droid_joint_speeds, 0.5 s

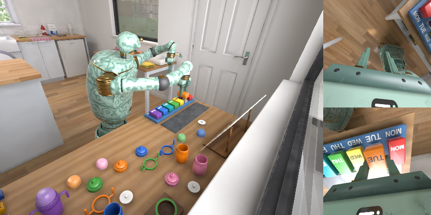R joints 106 -13 -80 54 -138 121 60, 557 110 884, 0 0 -100, 57 82 0, 44. L joints 121 73 -79 121 160 -139 102, 428 339 982, 0 0 -100, -3 -100 0, 39. Torso joints 181. Base. Camera 519 -1007 1411, -10 85 -51, 99 13 4

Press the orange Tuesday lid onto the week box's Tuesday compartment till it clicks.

[0.00, 0.00, 0.00, -0.01, 0.00, 0.00, 0.00, 0.69, 0.00, 0.00, 0.00, 0.00, 0.00, 0.00, 0.00, 0.65, 0.000, 0.000, 0.000, 0.000]
